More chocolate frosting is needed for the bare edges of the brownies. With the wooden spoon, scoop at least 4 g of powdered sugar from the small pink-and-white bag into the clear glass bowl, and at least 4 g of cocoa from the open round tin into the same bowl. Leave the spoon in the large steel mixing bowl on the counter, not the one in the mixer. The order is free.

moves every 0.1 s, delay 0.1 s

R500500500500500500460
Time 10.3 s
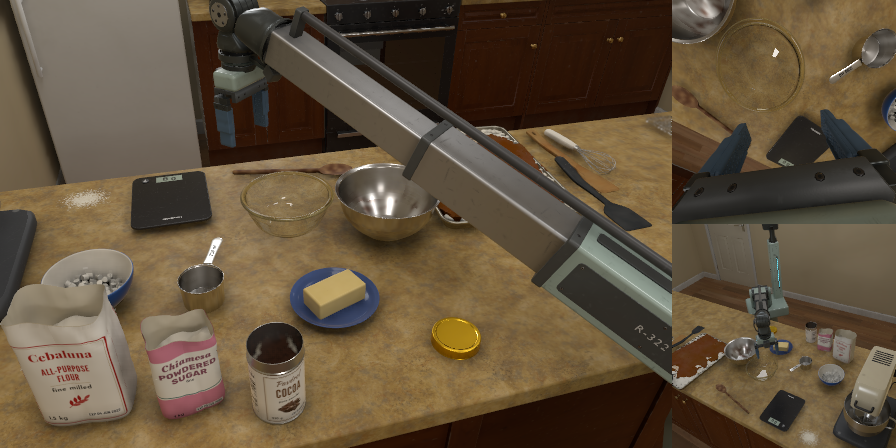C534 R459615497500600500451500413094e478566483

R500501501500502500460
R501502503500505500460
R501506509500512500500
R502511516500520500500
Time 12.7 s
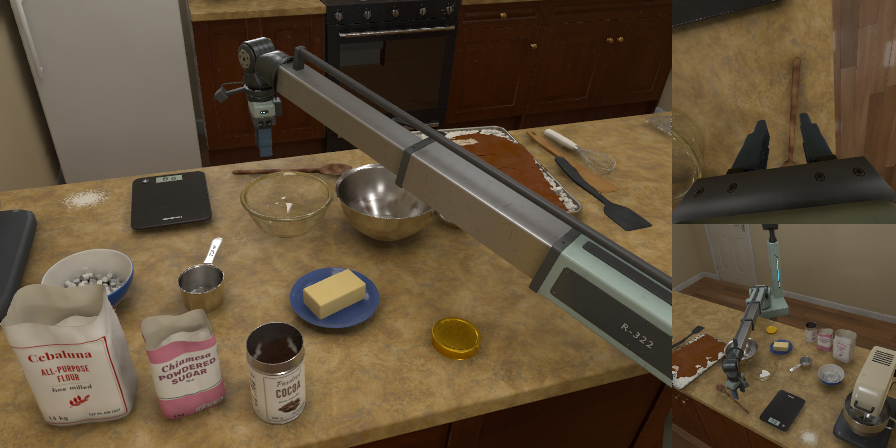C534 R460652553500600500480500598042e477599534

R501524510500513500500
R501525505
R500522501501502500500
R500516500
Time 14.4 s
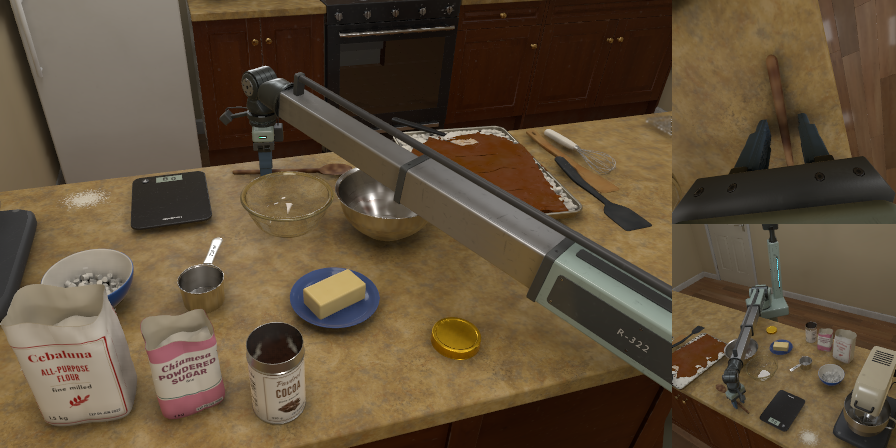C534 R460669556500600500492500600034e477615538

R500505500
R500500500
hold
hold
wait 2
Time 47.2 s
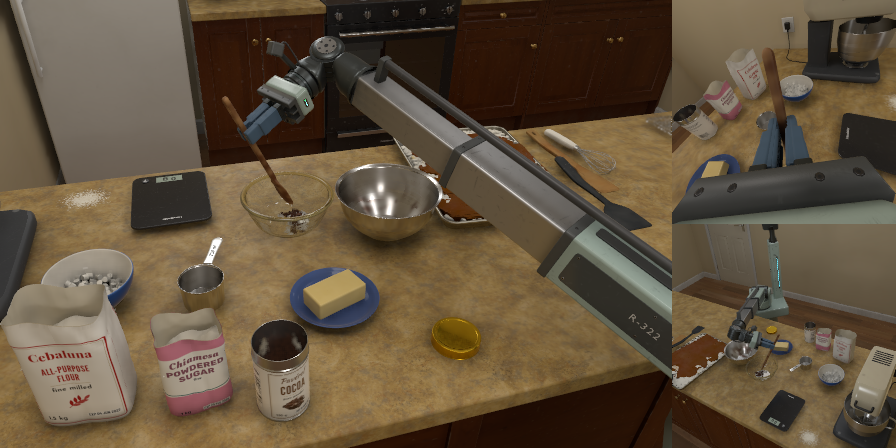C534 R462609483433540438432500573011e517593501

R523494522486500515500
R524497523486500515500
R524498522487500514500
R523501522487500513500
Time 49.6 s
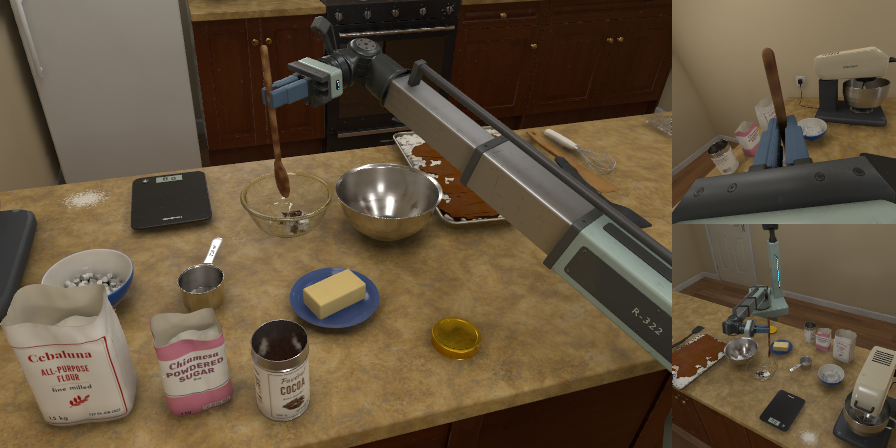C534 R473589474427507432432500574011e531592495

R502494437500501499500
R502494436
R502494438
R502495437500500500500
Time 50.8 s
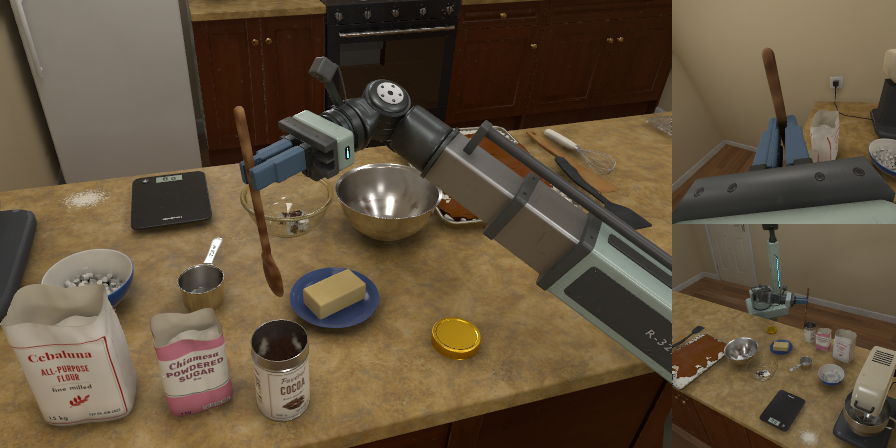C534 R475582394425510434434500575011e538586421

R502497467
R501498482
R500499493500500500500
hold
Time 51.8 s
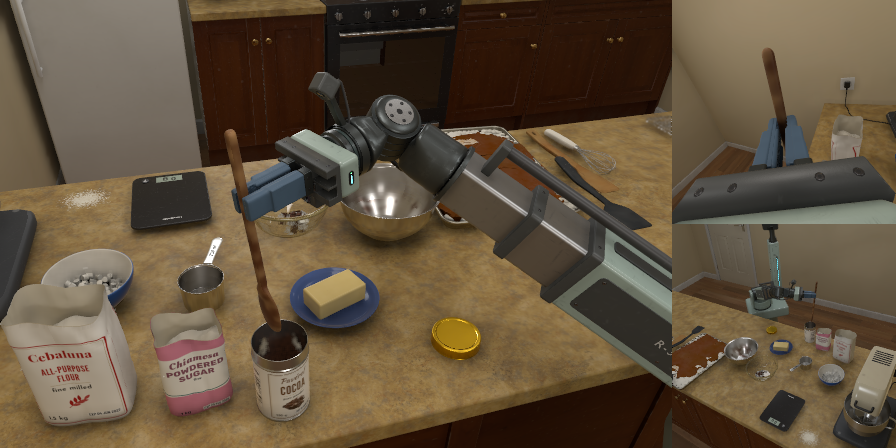C534 R476580378425510435434500575011e539586407

R502521502498500502500
R502527502498500502500
R502530502498500502500
R501531501
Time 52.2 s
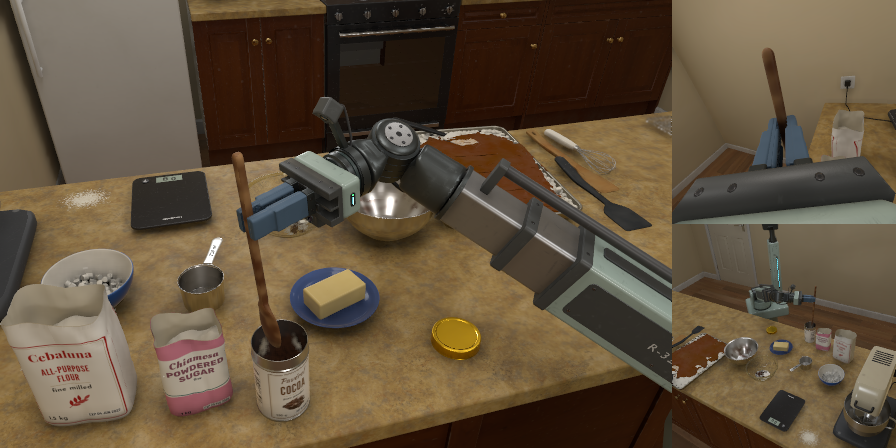C534 R476589379425507434434500575011e540595408

R501533501
R500534500
R500533500
R499530499501500499500
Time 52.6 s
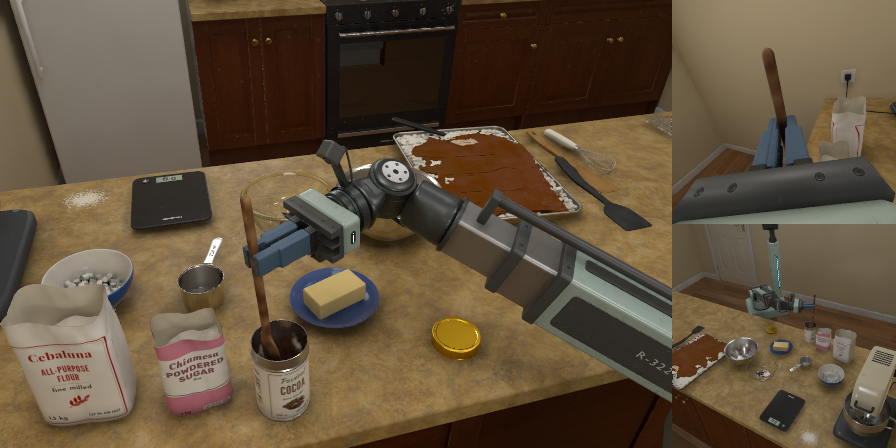C534 R477602380425505434434500575011e541607408

R499527499502500498500
R497521497504500495500
R495514496507500493500
R494509495509500491500
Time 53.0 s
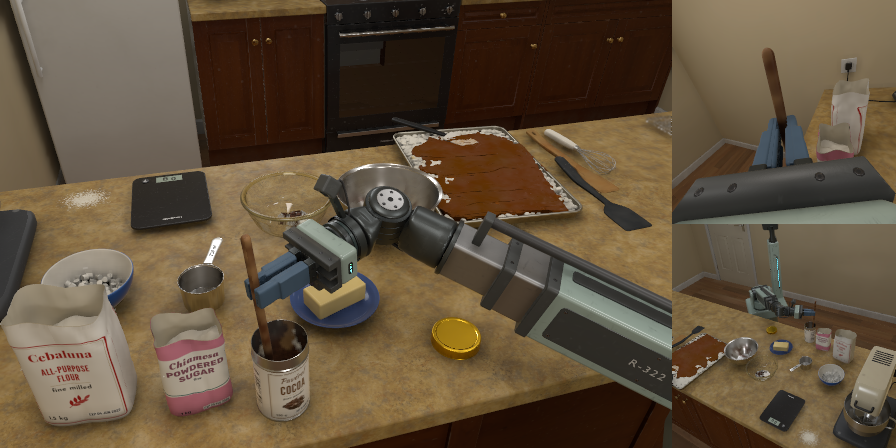C534 R476614379425509434434500575011e541615407

R494508495509500490500
R493508494509500489500
R493507494509500489500
R493504494509500490500
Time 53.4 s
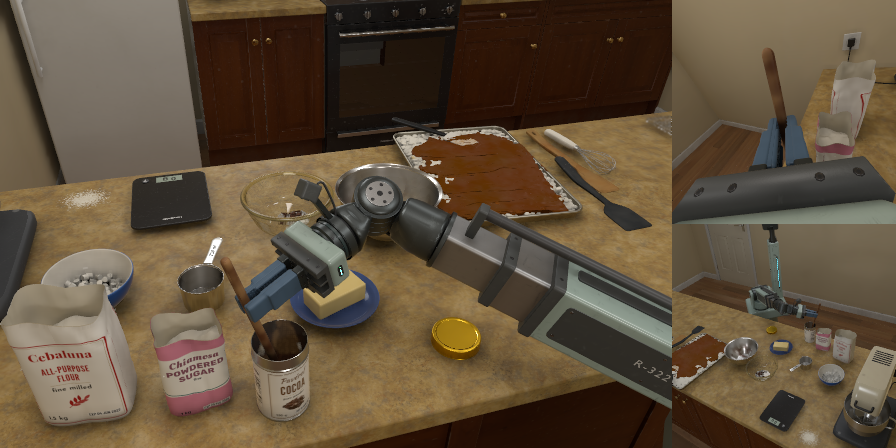C534 R473618377428528437434500575011e537609404

R493501493508500491500
R491497492508500492500
R490494491508500492500
R487493489508500490500
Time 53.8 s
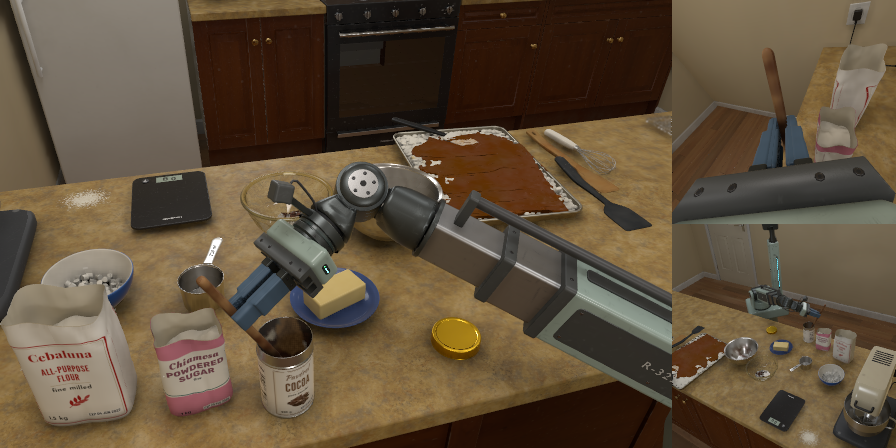C534 R470618374433545441434500575011e531601400

R485493487509500488500
R482496484511500487500
R481499483513500486500
R481505483513500485500
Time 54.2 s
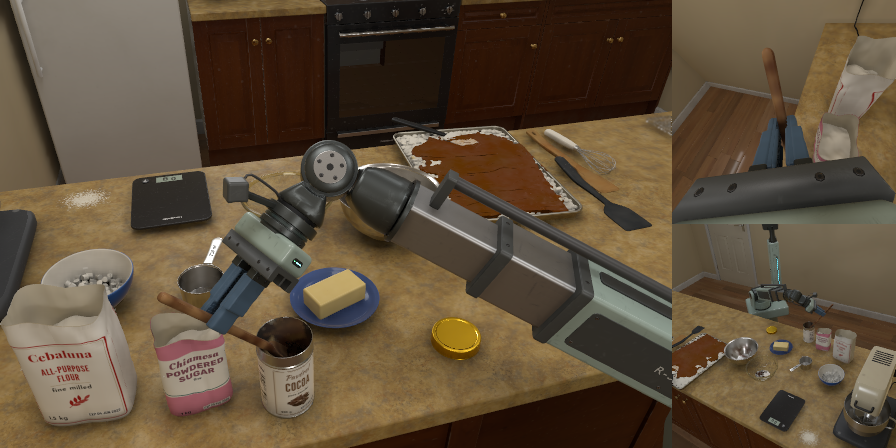C534 R464616368442563449434500575011e520589392

R482508484513500485500
R483511486513500486500
R485513487513500486500
R488511489512500487500
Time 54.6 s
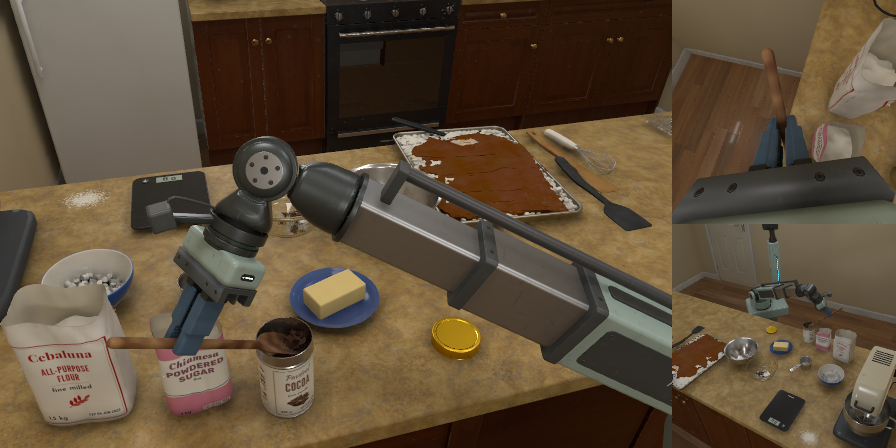C534 R456619362457583463434500575011e503581380

R491506492510500488500
R494496494507500491500
R495487496504500495500
R498486498502500498500
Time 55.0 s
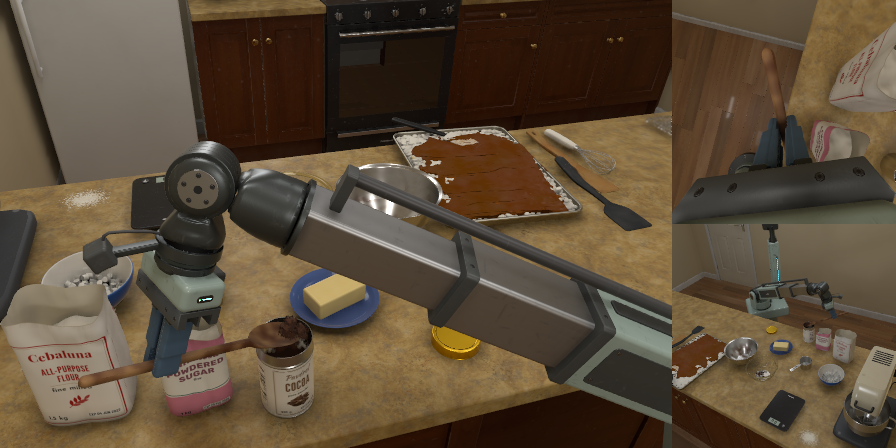C534 R452621358473593476434500575011e490577370

R499491499
R499495499
hold
R500500500
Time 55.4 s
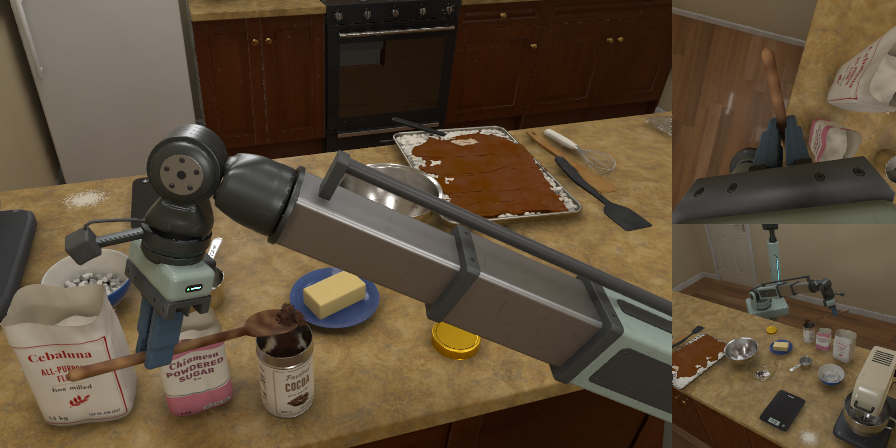C534 R451617357474594478434500575011e488573369

hold
hold
R500500503501500499500
R499500507502500498500
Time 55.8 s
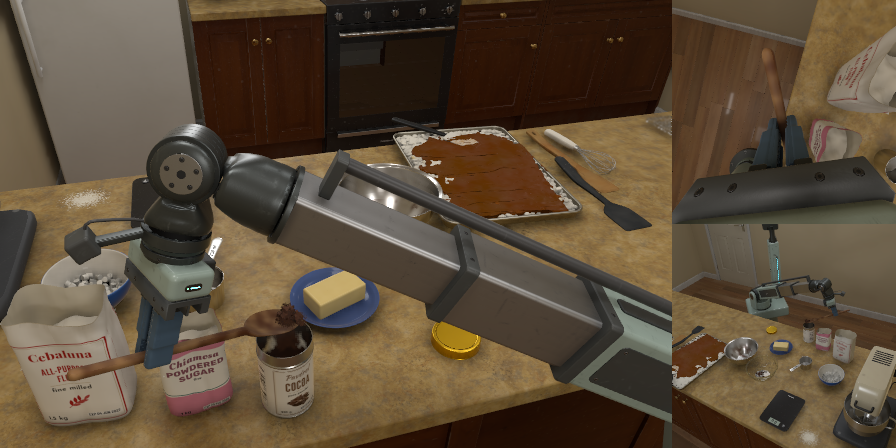C534 R451617357474594478434500575011e488573369

R497500515504500496500
R495501522505500494500
R494501529506499492500
R495501533507499492500
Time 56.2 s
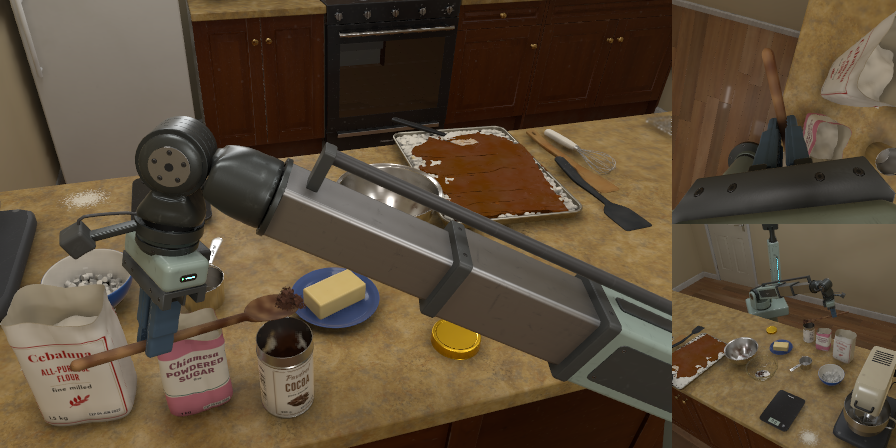C534 R450617363479596482434500575011e484572372

R496501538506500493500
R497501542505500495500
R496500547
R496500550
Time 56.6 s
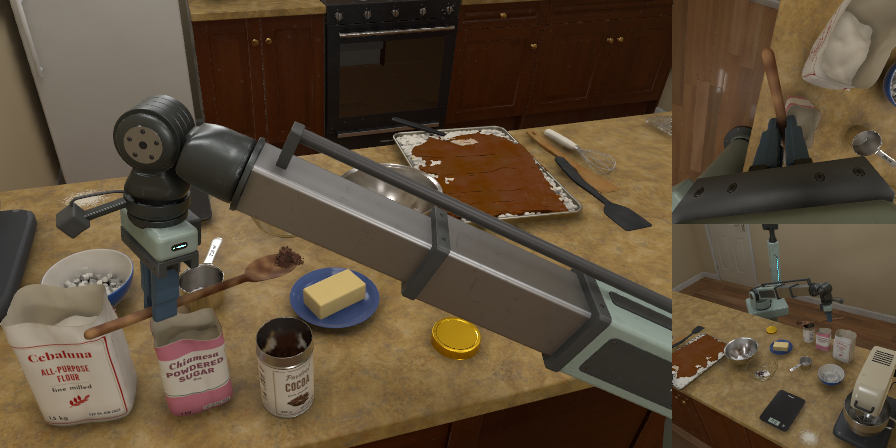C534 R448618379489599490434500575011e477571382

R496501551
R496502552
R496504550500499500500
R496507551
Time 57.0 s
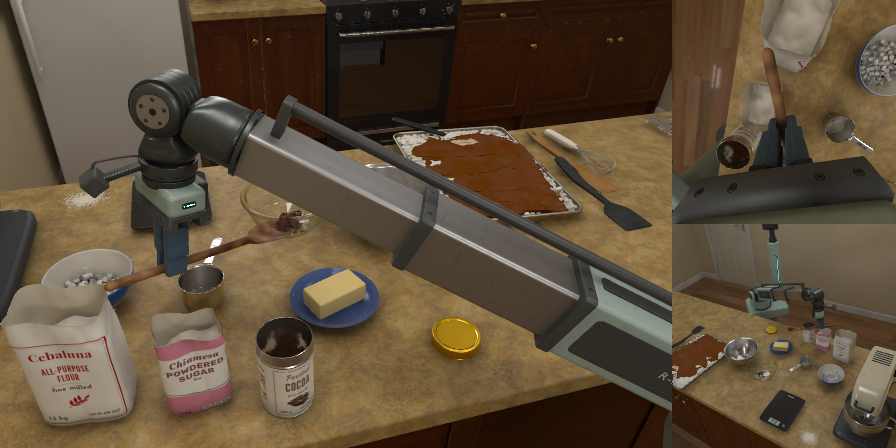C534 R446618400490599490434500575011e475571400

R496510551500499501500
R497511550
R497512551500500501500
R496513550499500501500
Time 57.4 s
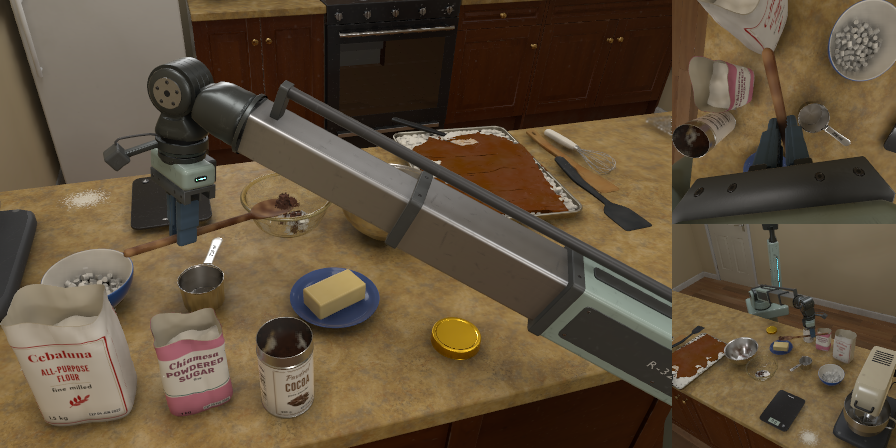C534 R445622422489599490433500574011e474574420

R496512550
R497510549499499501500
R498506548497499503500
R498501547495500506500
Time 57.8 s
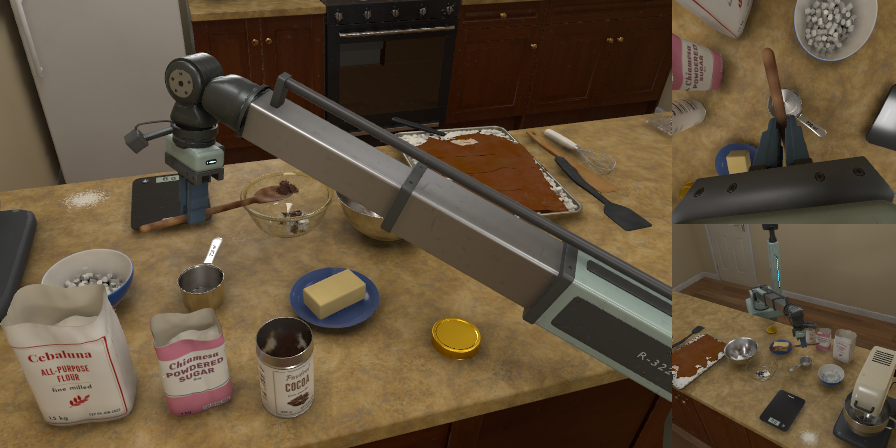C534 R444627443487598488432500573011e472578440

R499494544493500508500
R501491542492500509500
R504491532490500511500
R506493523489500513500
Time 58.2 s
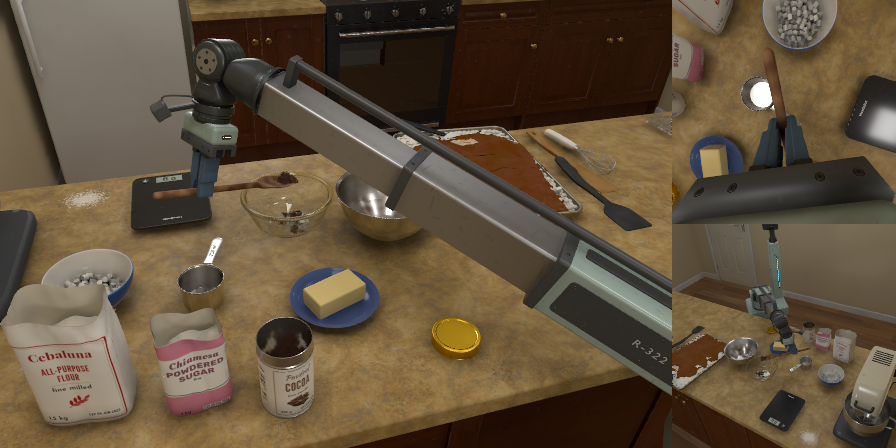C534 R443625462477595478432500573011e477579462

R509494516488500514500
R511494513487500514500
R514491512486500514500
R514487513486500514500
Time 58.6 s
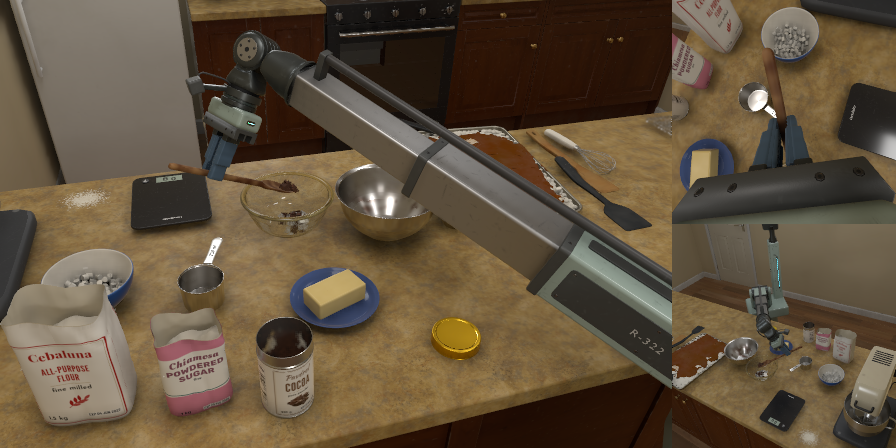C534 R447622470459583463432500573011e489582477

R515483514486500514500
R516481515487500514500
R518481517487500514500
R519482518486500515500
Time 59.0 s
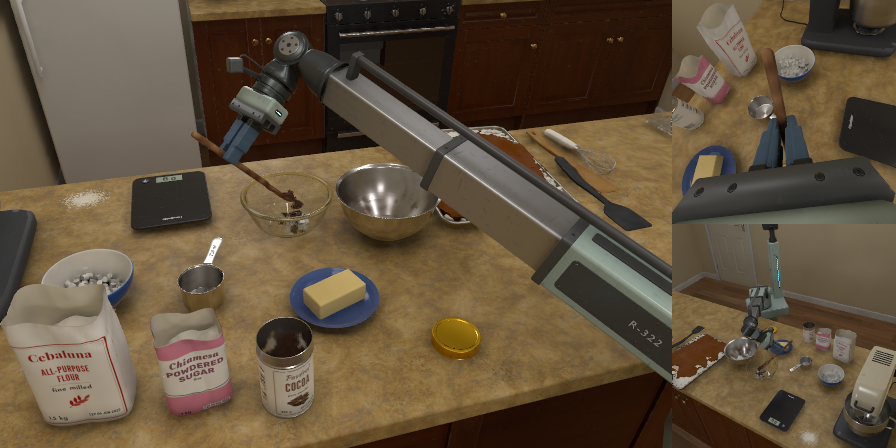C534 R453616475444564448432500573011e503586489

R520483519486500515500
R521486519487500514500
R522489521487500514500
R522491521486500514500
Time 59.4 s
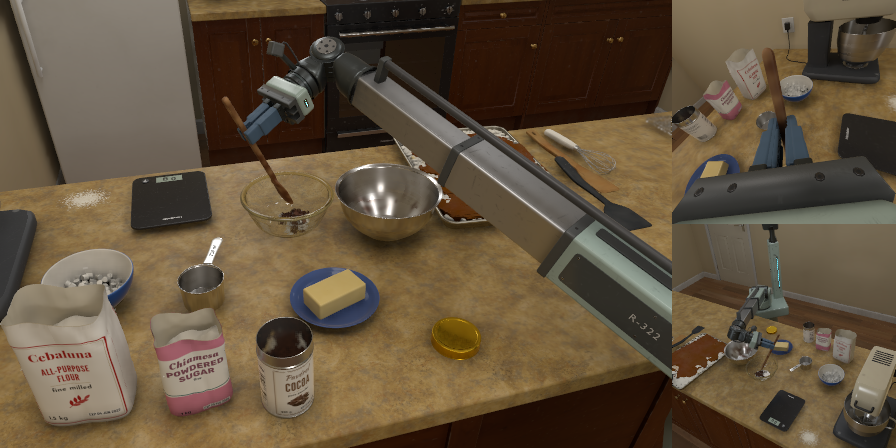C534 R462609483433540438432500573011e517593502

R523493522486500515500
R523496522487500514500
R524498523487500514500
R524501522487499514500
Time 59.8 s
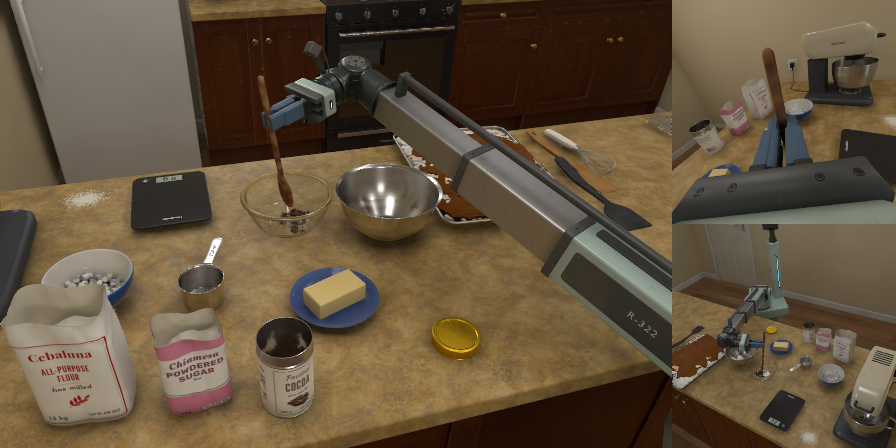C534 R472606493427512433432500573011e529604512

R522503521487499514500
R519505519489500512500
R514504513492500508500
R508502507496500504500
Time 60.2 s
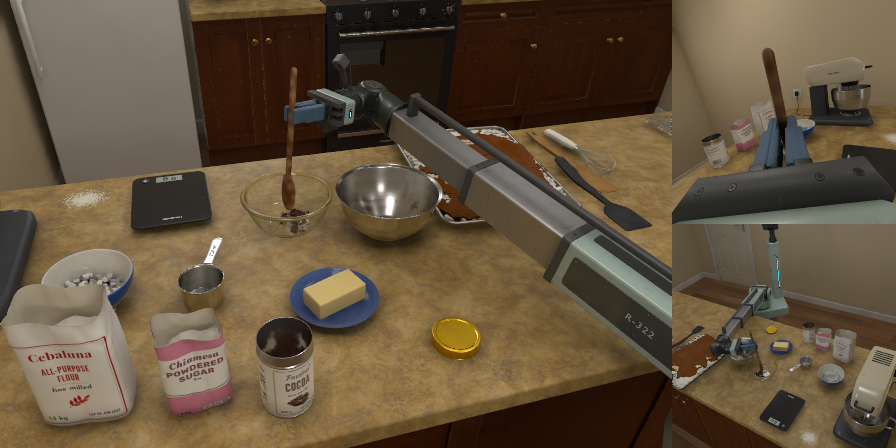C534 R481607502428485432432500573011e537619520

R503501502498500502500
R501500501
hold
hold
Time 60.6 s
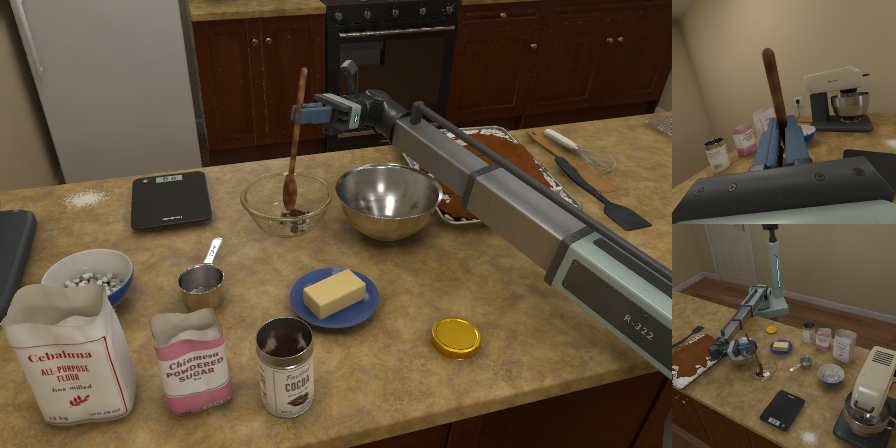C534 R483607503429479433432500573011e538622521

R498497498501500499500
R495492495502500497500
R490483490505500494500
R485474485508500492500
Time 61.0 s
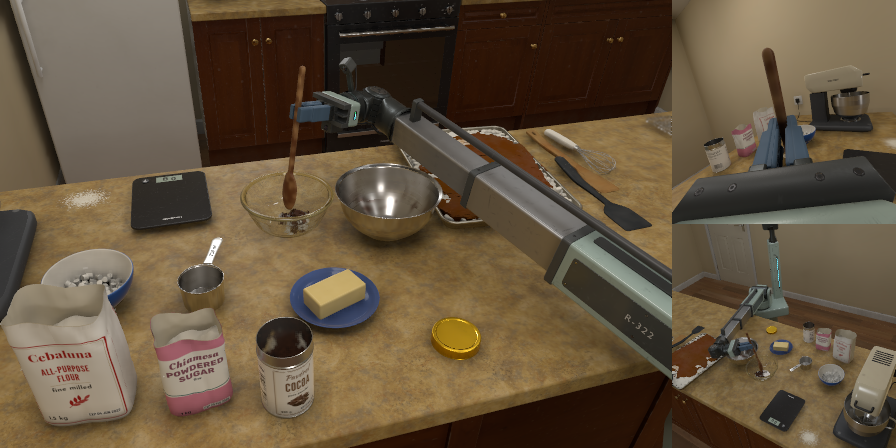C534 R482606502428481433432500573011e538620521

R483468481511500489500
R486468478513500487500
R499474475515501484500
R513482473516501482500
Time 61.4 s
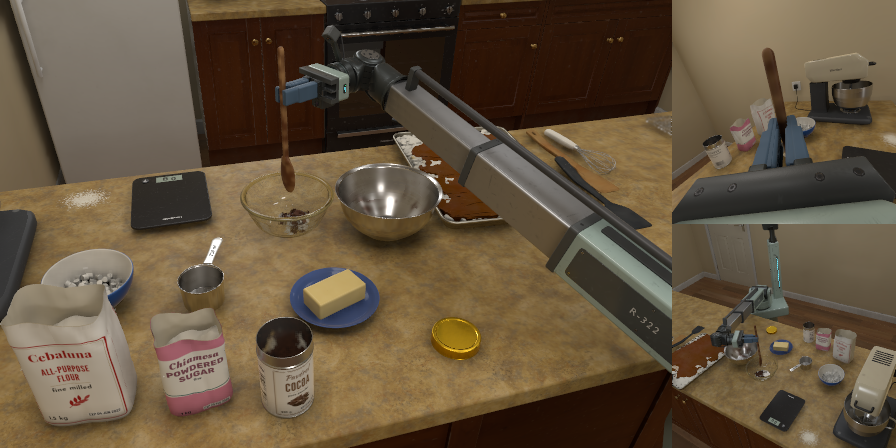C534 R476594495427503432432500573011e532598515

R527493472518501481500
R535505473519501480500
R539517475519501479500
R541526477519501479500
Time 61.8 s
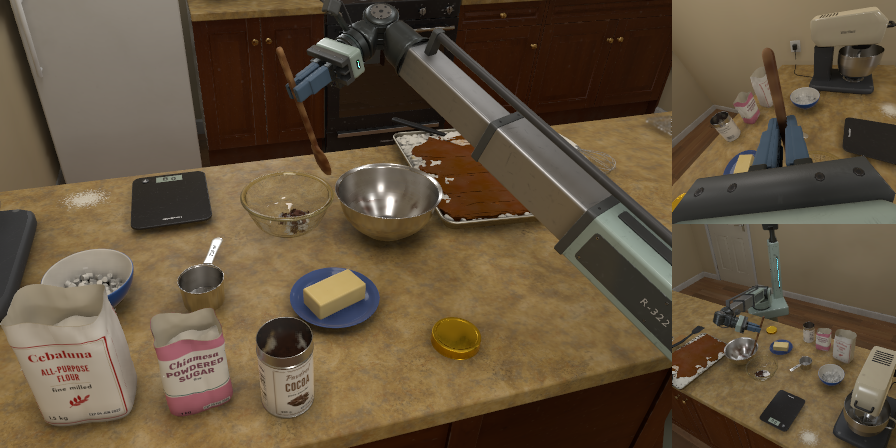C534 R485591484432539438433500574011e539577501

R537534483516501481500
R533540486514501484500
R523543492510500488500
R513542497507500492500
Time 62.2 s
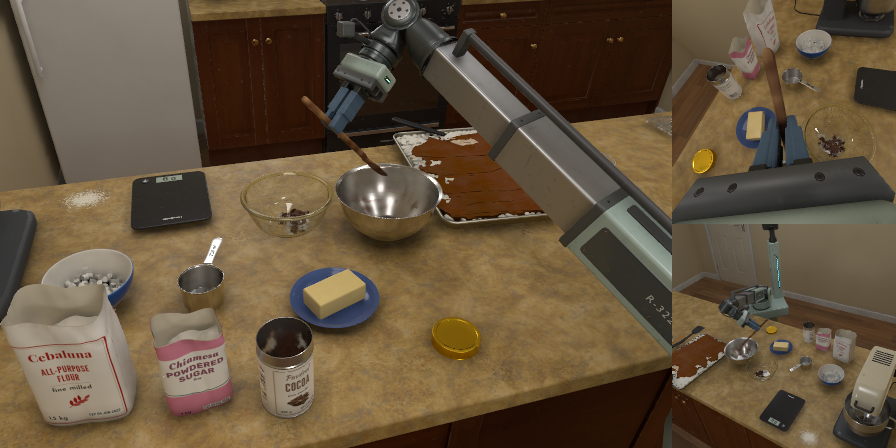C534 R501604475446570453434500575011e547574485

R505541500504500495500
R502541501503500497500
R501540502502500497500
R501538501502500498500
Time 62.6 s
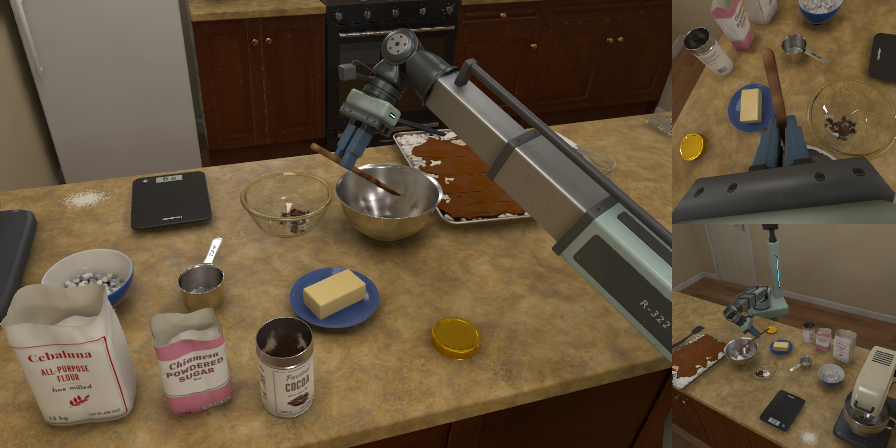C534 R505622475452577458434500575011e547586481

R501532501502500498500
R501527501502500498500
R501519501
R501513500501500499500
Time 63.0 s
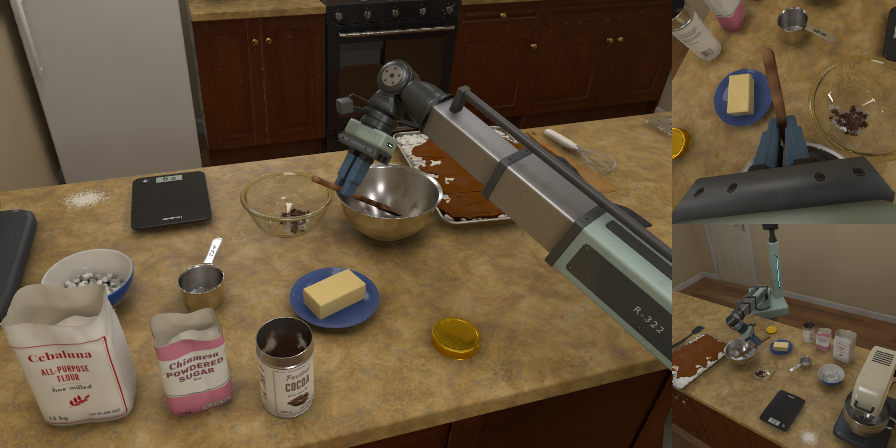C534 R505636475455580460434500575011e546598480

R500507500
R500503500
hold
hold
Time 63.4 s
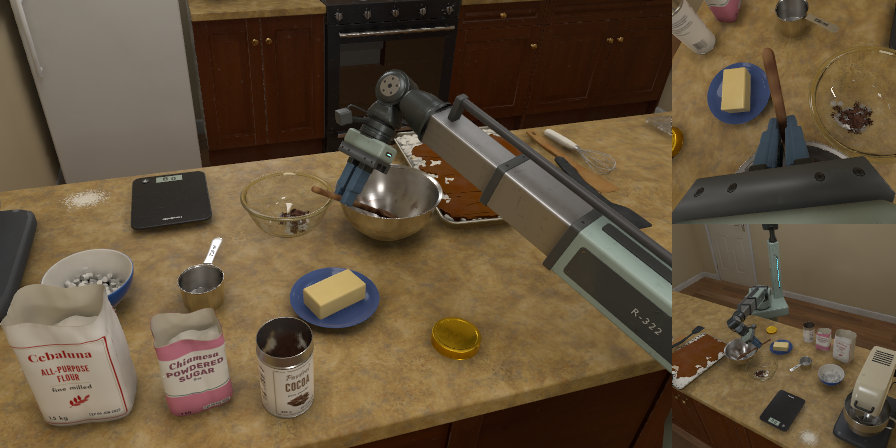C534 R505640475456581461434500575011e546600480

R500500500500500500522
hold
hold
hold
hold
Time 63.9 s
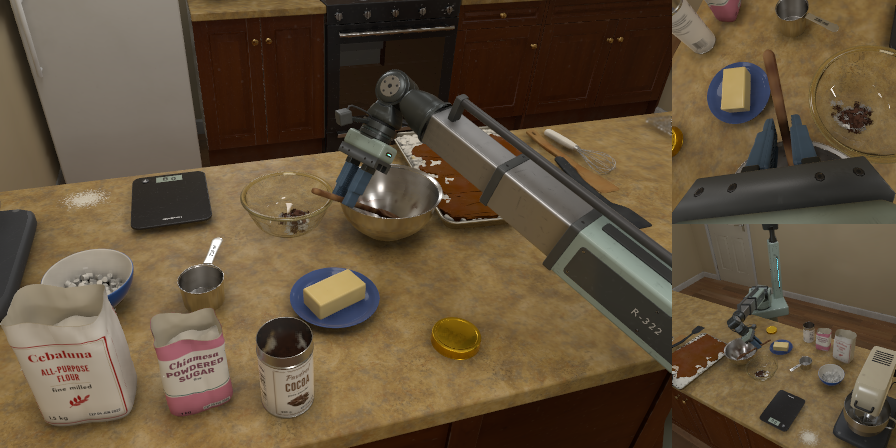C534 R505640475456581461434500575026e546600480

hold
R501498501500500500505
R502492502
R505484505500500500528
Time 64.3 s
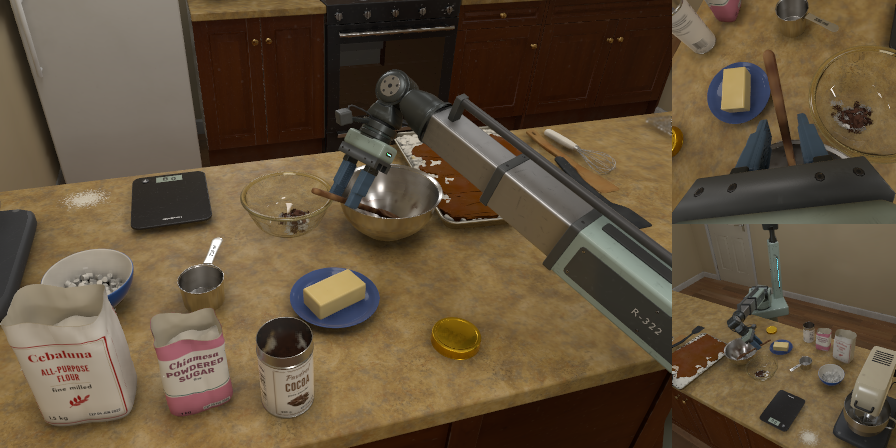C534 R505640476456581461434500575038e546600480

R508475507
R511468509500500500540
R512465510500500500538
R511468510
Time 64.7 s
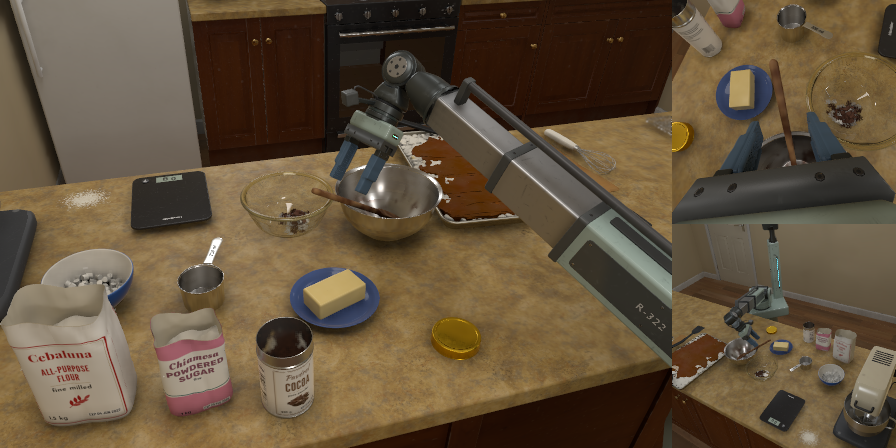C534 R509630478456581461434500575065e549592482

R509474508
R506482506
R504489504
R502494502
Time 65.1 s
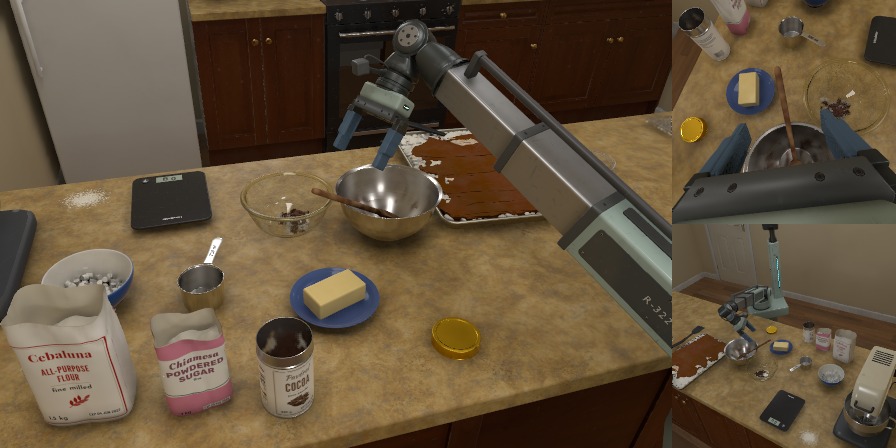C534 R512619482456581461434500575094e552582486

hold
hold
hold
hold
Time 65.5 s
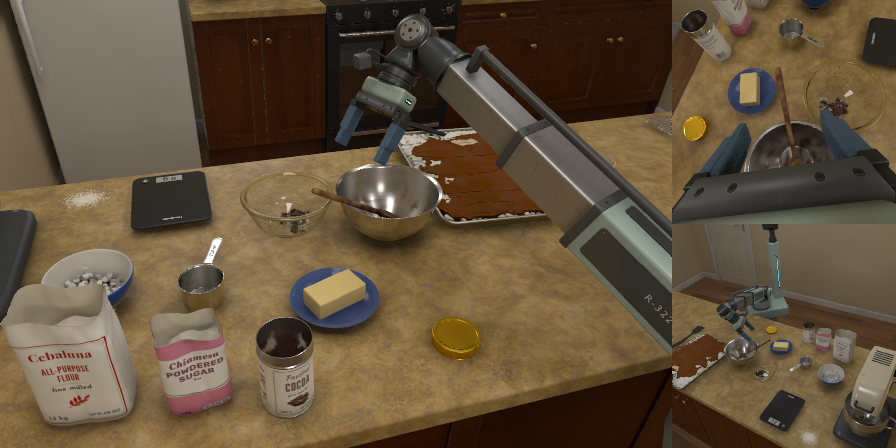C534 R513617482456581461434500575094e552580486

hold
hold
hold
hold
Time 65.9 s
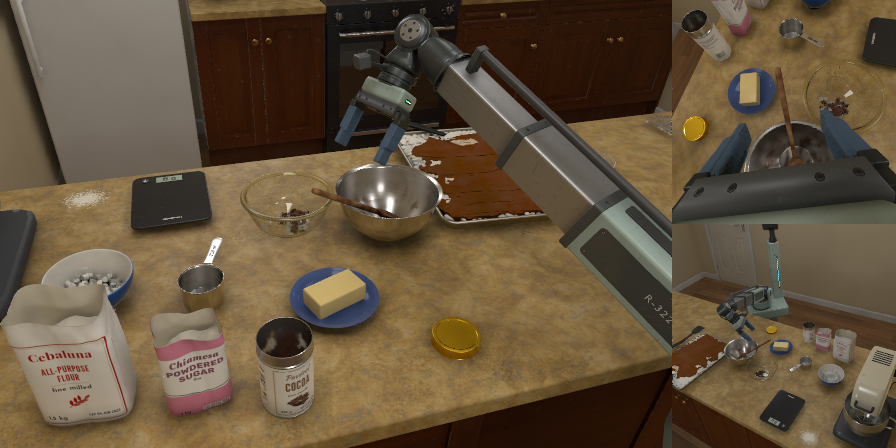C534 R513617482456581461434500575094e552580486

hold
hold
hold
hold
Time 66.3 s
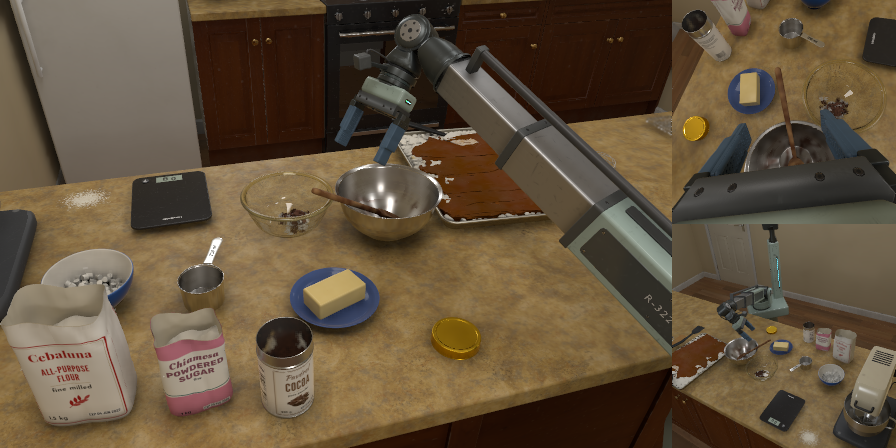C534 R513617482456581461434500575094e552580486

done
